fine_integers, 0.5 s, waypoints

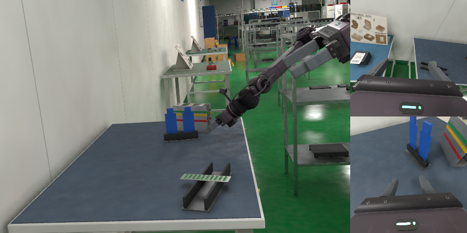R 554 -481 69, 72 -35 -60, -43 -90 1, 58. L 452 317 401, 85 -18 -49, -18 -98 6, 110. Base. Camera 693 1102 502, 0 -97 -23, -100 2 -8
55422,-48065,6853,25771,-5785,12871,5807,45169,31694,40126,25870,-1832,15099,11000,0,0,0

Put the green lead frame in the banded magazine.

55233,-28211,7782,26091,-5280,12972,5807,45186,31757,40062,25864,-1822,15090,11000,0,-2,1
